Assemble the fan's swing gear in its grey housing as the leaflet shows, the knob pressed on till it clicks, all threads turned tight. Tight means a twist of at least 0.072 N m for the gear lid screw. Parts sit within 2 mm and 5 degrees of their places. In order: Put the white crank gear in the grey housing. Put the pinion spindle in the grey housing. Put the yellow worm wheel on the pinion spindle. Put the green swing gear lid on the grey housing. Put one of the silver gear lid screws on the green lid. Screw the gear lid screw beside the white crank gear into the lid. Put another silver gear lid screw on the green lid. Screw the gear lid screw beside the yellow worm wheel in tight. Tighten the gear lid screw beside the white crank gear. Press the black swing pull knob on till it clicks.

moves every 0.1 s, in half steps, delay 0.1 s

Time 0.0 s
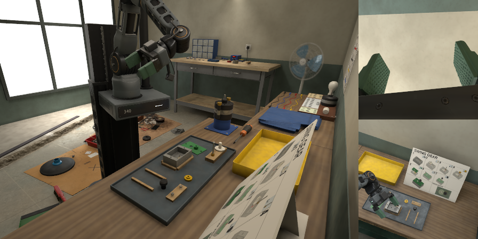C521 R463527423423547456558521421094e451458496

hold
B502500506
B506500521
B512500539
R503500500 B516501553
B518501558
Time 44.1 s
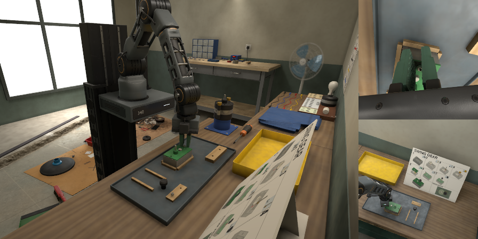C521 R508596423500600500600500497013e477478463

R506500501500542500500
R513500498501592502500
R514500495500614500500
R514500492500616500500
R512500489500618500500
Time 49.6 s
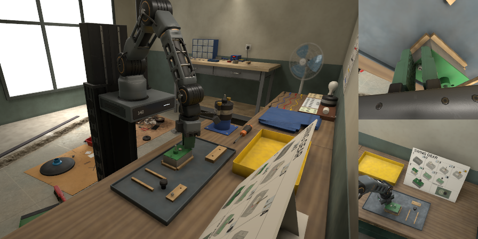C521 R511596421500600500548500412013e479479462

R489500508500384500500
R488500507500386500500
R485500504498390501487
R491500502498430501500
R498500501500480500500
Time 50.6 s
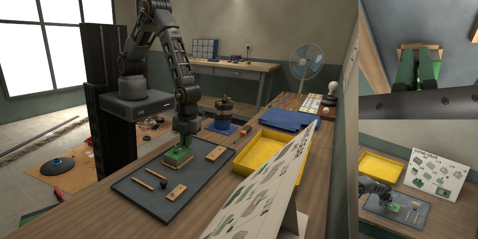C521 R510596422500600500579500438007e479479462

R508500487500616500500
R504500485499618498500
R501500484499618498500
R498500484500618500500
R494500485500618500500
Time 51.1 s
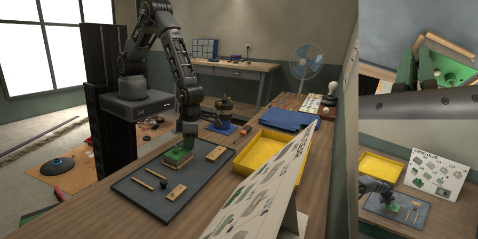C521 R511596419500600500480500402007e479481461

R490500487500614500500
R490500490500608500510
R492500493500570500505
R499500498500520500500
R504500502500458500500
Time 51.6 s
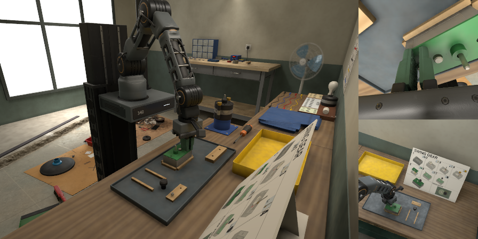C521 R509596416500600500413500450007e478481460

R509500508500408500500
R510500513500386500500
R508498514500384500500
R504498515500384500500
R499500516500382500500
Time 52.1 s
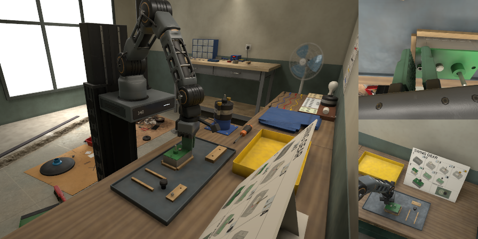C521 R511596419500600500484500401012e479481461

R496500515500382500500
R494500512499382498500
R491500512500382500500
R487500510498384501500
R488500507498384501500
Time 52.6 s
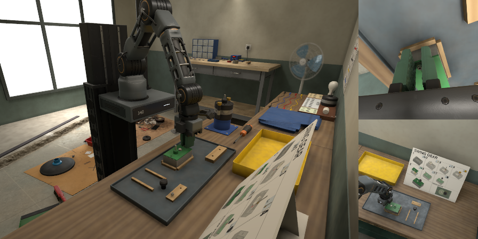C521 R510596422500600500581500441012e478479463

R488500504500390500487
R491500502500430500500
R496500501500472500500
hold
hold
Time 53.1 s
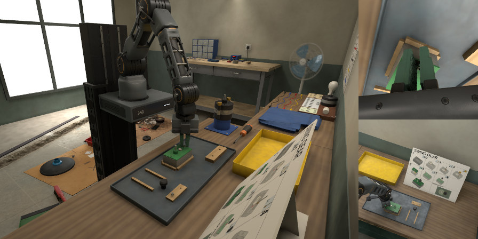C521 R507596423500600500600500503008e477478463

R500500500500500500500
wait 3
R506500498500550500500
R513500498500598500500
R514500495500614500500
R513498490502614499500
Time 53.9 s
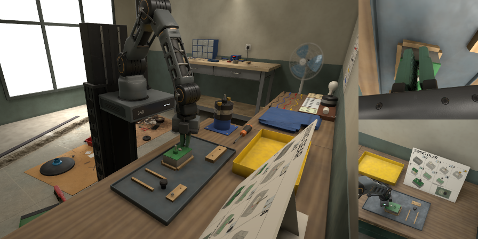C521 R509596423499600500590500457007e479479463

R510498487500618497500
R508500487499616498500
R505500486500618500500
R501500484500616500500
R496500485500616500500
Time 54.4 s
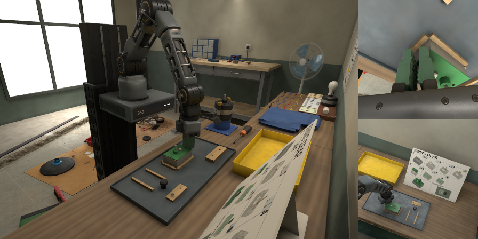C521 R511596419500600500502500400007e479481461

R495500486500616500500
R490500487500616500500
R490498490499610498510
R492498493499570498505
R498500497500518500500
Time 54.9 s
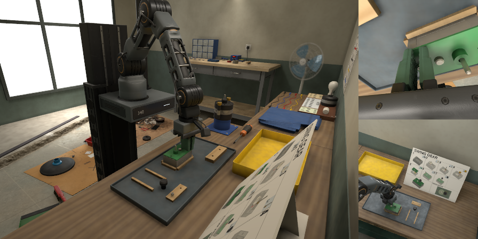C521 R510596416500600500415500447007e478481460

R505500504500456500500
R509500508500408500500
R510498513500386500500
R508500514498382501500
R504500515498382501500
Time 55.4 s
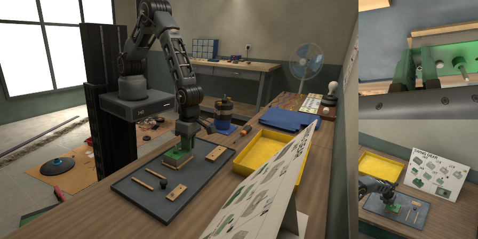C521 R511596417500600500453500412012e479481460

R499500516500384500500
R496500515500384500500
R494500512498384501500
R491500512500382503500
R490500510501382502500
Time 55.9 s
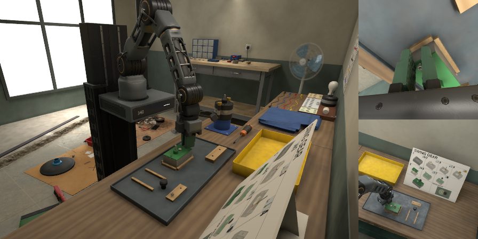C521 R510596422500600500566500425012e479479463

R486500508500384500500
R485500504500392500487
R490498500500430500500
R497500500500478500500
R507500500500542500500
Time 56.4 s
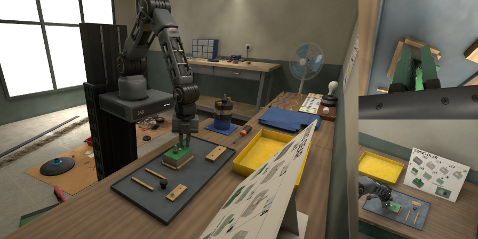C521 R507596423500600500600500501012e477478463

R513500498500592500500
R514500495500614500500
R514500492502616499500
R512500489500616497500
R508500487499618498500
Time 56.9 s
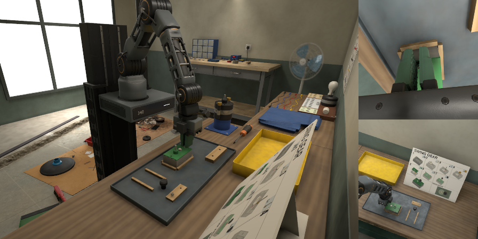C521 R510596422500600500572501431008e479479462

R506500485500618500500
R504500485500616500500
R498500484499616498500
R496500485499616498500
R492500486500618500500
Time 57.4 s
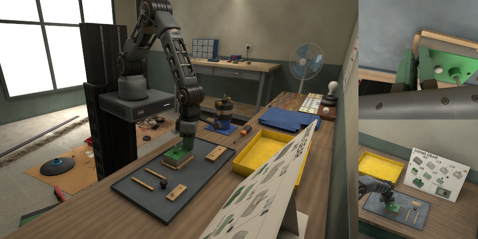C521 R511596418500600500470500405008e479481461

R490500490500610500510
R492500493500570500505
R498500497500520500500
R505500504500456500500
R509500508500408500500
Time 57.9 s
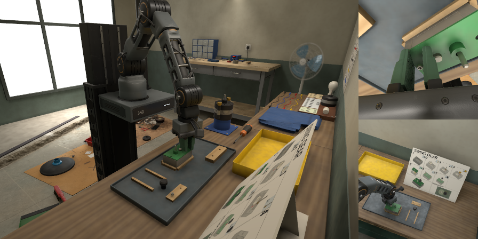C521 R510596416500600500416500446013e478481460

R510500513500386500500
R506500515498382501500
R504500515498382501500
R501500514500384500500
R498500514500384500500
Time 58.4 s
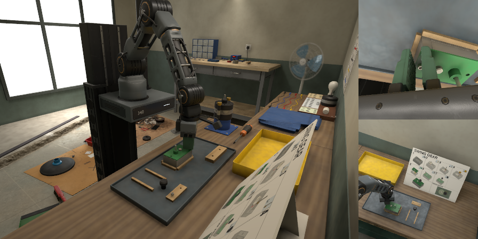C521 R511596420500600500506500400013e479480462

R492500513500382500500
R490500513500382500500
R489498508500384500500
R488500507498384501500
R485500504498392501487
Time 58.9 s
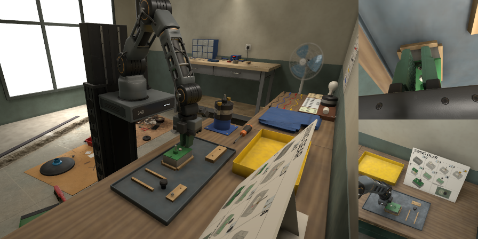C521 R509596423500600500587500451013e478479463

R491500502500430500500
R497500500500474500500
R500500500500494500500
hold
hold
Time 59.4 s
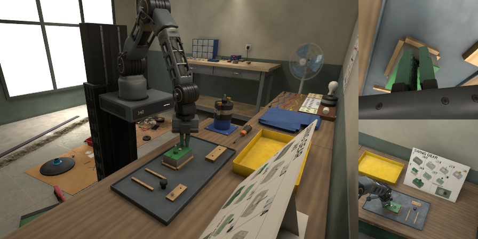C521 R507596423500600500600500503008e477478463

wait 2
R507500500500550500500
R513500498500598500500
R514500495502614499500
R511500492502616499500
R510500490500616500500
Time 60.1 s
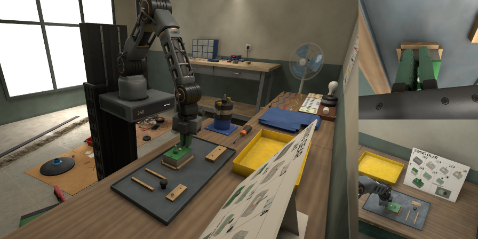C521 R510596422500600500579500439007e479479462

R508500487499618498500
R504500485499618498500
R501500484499618498500
R498500484500616500500
R494500485500616500500
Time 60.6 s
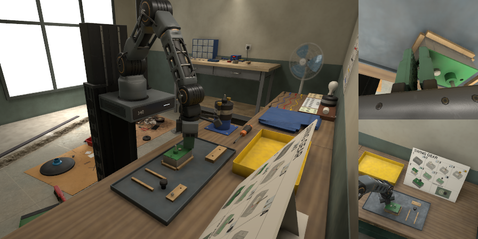C521 R511596419500600500491500400007e479481461

R492500486500616500500
R490500490499608498510
R492500493499570498505
R496500498500520500500
R504500502500458500500
